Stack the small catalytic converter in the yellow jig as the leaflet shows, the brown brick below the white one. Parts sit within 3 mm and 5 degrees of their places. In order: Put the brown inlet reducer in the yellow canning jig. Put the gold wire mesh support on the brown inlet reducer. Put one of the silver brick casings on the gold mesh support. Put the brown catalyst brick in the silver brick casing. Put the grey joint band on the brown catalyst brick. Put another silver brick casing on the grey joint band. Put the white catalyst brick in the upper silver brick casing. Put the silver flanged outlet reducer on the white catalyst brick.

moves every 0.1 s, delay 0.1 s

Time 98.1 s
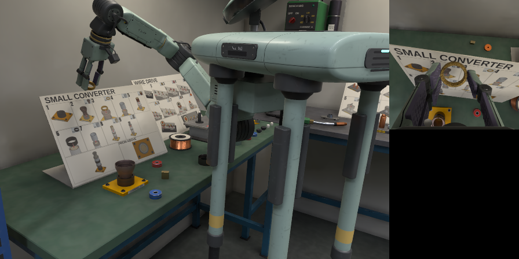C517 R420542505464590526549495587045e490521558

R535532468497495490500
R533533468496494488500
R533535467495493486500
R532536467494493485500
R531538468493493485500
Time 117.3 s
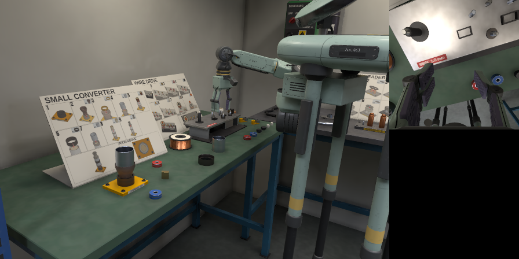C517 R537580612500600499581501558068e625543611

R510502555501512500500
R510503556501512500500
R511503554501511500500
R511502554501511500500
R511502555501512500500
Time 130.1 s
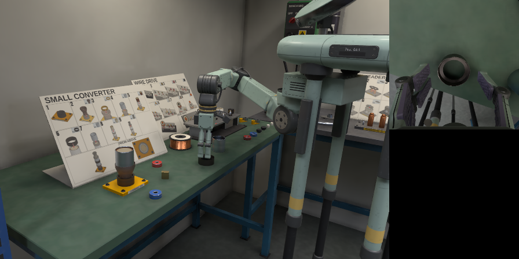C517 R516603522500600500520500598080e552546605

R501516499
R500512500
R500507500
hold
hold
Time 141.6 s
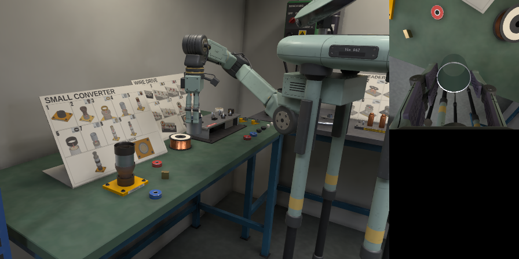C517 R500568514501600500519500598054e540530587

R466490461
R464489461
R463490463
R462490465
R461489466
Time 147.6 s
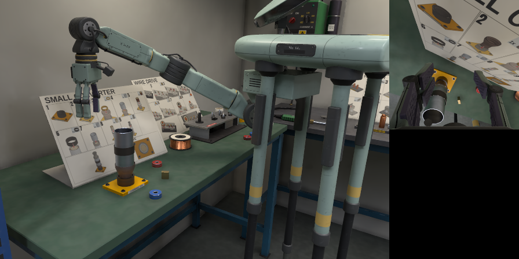C517 R422560492500600500520500598068e485532549

R525504537500507500500
R531505544500508500500
R533505546500509499500
R534504548500509499500
R534504548500509499500
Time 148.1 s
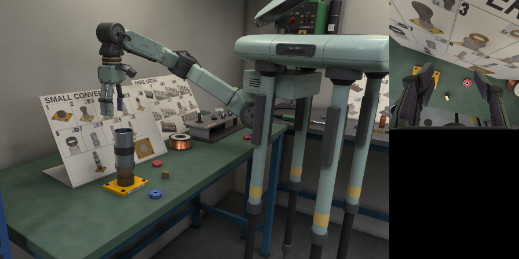C517 R439563514499600500534500594068e493529581

R534505548500509499500
R534505547500509498500
R534505548500510498500
R533505548500510499500e537501545
R533505548500509499500e539502542
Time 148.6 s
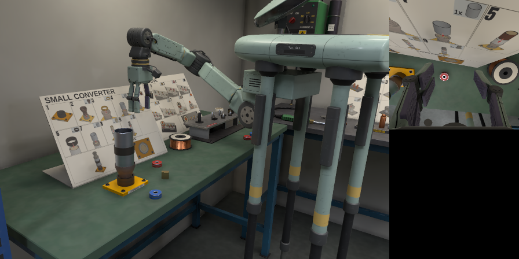C517 R458565538499600500550501587068e511529608

R532505548500509498500
R531506548501509498500
R531506549501509499500
R530505549500509499500
R530505551500509499500
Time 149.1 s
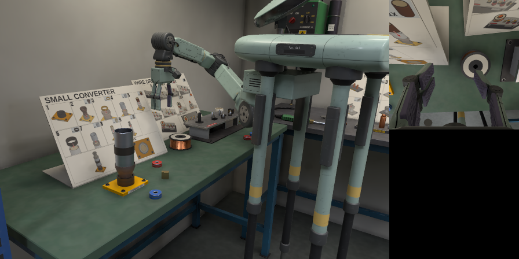C517 R476568562499600499563501577068e535535626

R529505550501509499500
R528505550501509499500e552511520
R528505550500509499500e560502513
R528505551500509499500e560503509
R527505551501509499500e558502504
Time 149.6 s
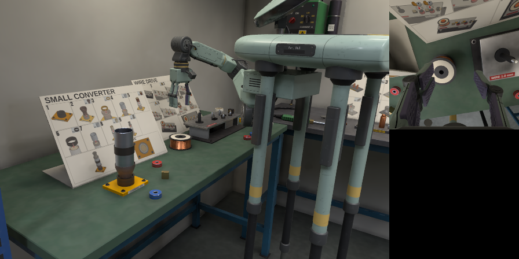C517 R492571589499600499575501566068e565540634

R525506551501509499500e555500499
R524505551501509500500e554497494
R524505552500509500500e549497491
R523505551500509499500e539504493
R521505552501509499500e534501491
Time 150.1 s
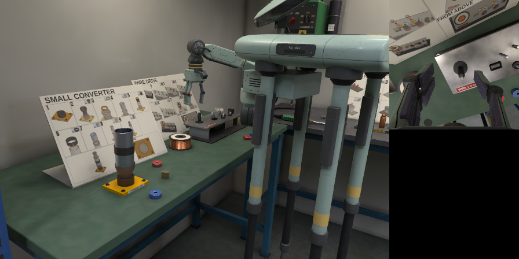C517 R507574616500600499585501552068e592541630

R520506552501508500500e531496488
R520505553501509500500e526500491
R519505552501509500500e517507496
R519505554501509500500e511509499
R518505555501509500500e508508500
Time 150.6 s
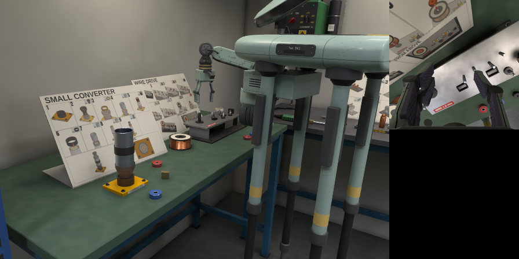C517 R519577644500600499593501538068e604543626

R516505553501509500500e505497497
R516506554501509500500e502490495
R517505555501509500500e498494498
R516505555501509500500e493500503
R515505554501508500500e490504506
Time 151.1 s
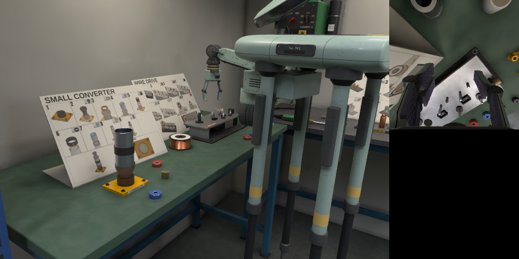C517 R530580672499600499598501522068e604542626

R515506553501508500500
R516508554501509500500
R515512553501509499500
R513520549502509499500
R511527544502509500500
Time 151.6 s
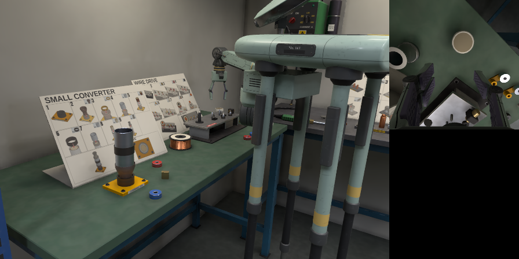C517 R540586700500600499600500506068e594546632

R507528529502507500500
R503526515501505500500
R499515505
hold
hold
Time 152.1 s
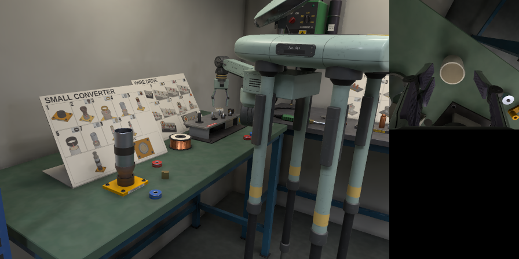C517 R543596708500600499600500498068e592552634

hold
R499508497
R498515495
R498514496
R499508499
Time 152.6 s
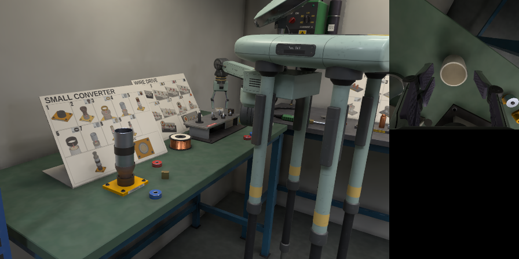C517 R542600707500600500600500498068e594554634

R500504500
hold
hold
R500499500500500500472
hold
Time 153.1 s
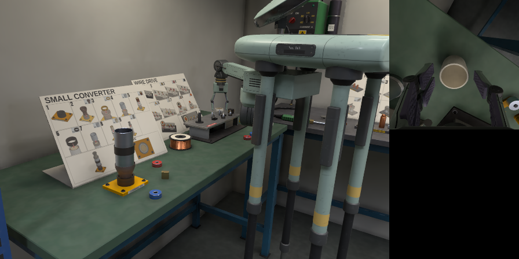C517 R542601707500600500600500498067e594554634

R499500500
hold
hold
hold
hold
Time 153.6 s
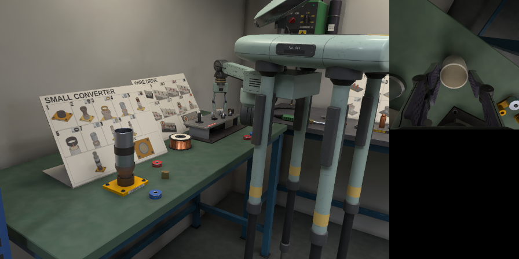C517 R542601707500600500600500498049e594554634

hold
R500487500
R500471499
R499457495501497500500
R497451490501493500500
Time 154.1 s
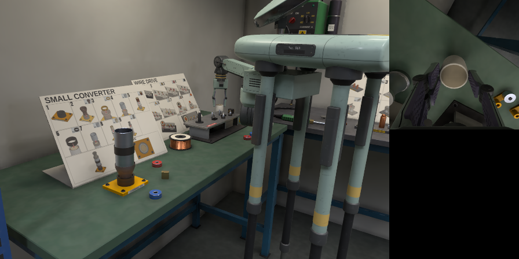C517 R542590706500600500600500500049e592549633

R493455479500492500500
R489461467499491499500
R486471456499490499500
R484481451499490500500
R484489450499491500500
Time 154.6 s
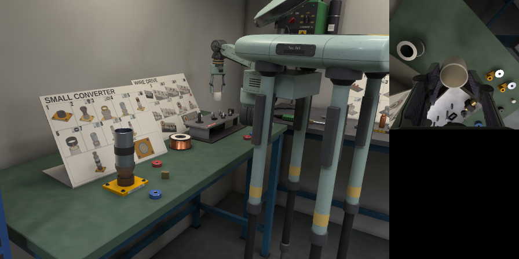C517 R535572688500600501599500517049e597539628

R483492448499491500500
R482494447499491500500
R483495447499491500500
R483496448498490500500
R482495447498490501500e502493496
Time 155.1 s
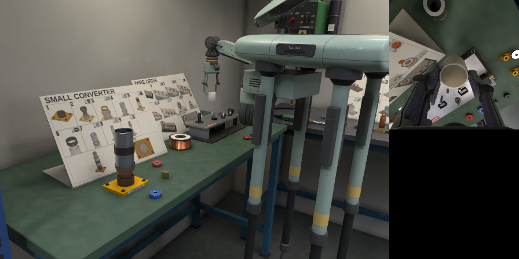C517 R524568660500600501594499533049e602536624

R482495448499491501500
R483495447499491500500
R483495447499490500500
R482495446499490500500
R482495447499491500500e486489499
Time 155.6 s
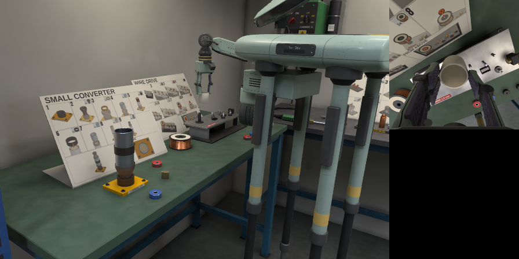C517 R514565633500600501587499550049e599532623

R482495448499491500500e484488499
R482495446499490500500e481488500
R483495448499491500500e475496506
R482495448499491500500e468501509
R482495447499490500500e464499507
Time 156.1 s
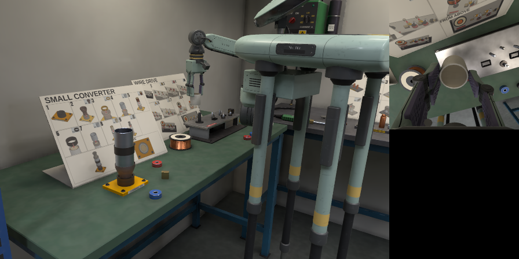C517 R503562605500600501577499564049e587527625

R482495447499490500500e458500507
R482495447499491501500e457497503
R482495447499491501500e453497500
R483494447499490500500e449497497
R483494447499490500500e445499494
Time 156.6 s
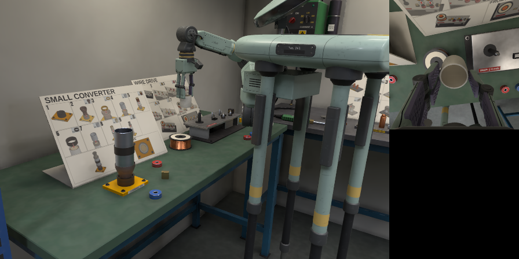C517 R492560577500600501564499577049e563525627

R483495449499491500500e444501490
R483495448499491500500e439505486
R482495447499490500500e444499480
R482495448499491501500e448498475
R483494448500491501500e448499470
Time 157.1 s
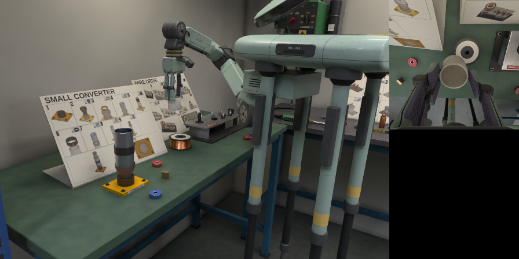C517 R482557550500600500550500586049e532524619

R483495447500490501500e452498466
R482495449499490501500e453503463
R483495449499491501500e457502460
R482495448499491500500
R482495447500491500500
